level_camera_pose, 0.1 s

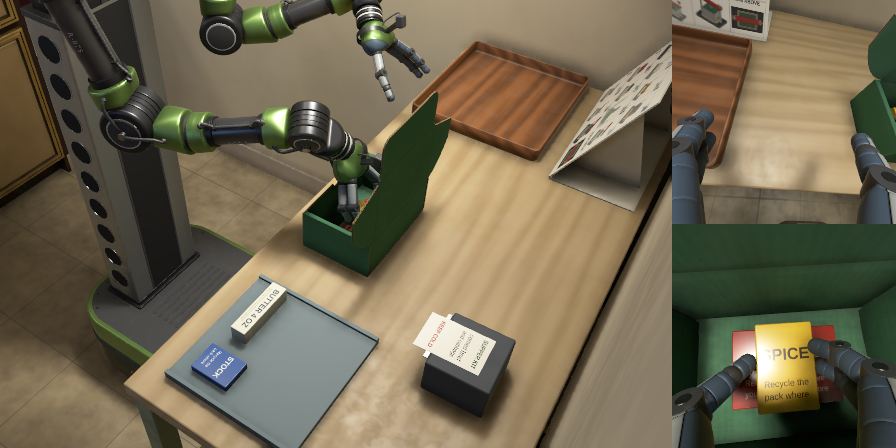R 93 925 964, 38 87 -32, -55 -7 -83, 52, tips 0 -35 145, 12 31 146, -12 37 147. L 177 819 1277, 59 67 -46, -55 -9 -83, 126, tips 0 75 145, 12 -74 147, -12 -74 147. Base. Camera 1830, 2 70 71, 100 -3 0
R523731491538587468445493417052t500500500i500500500m500500500 L544705569559567454445491417126t500500500i500500500m500500500 B500500500

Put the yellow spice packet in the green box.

R523718491538587468445493417059t500496500i500505500m500504500
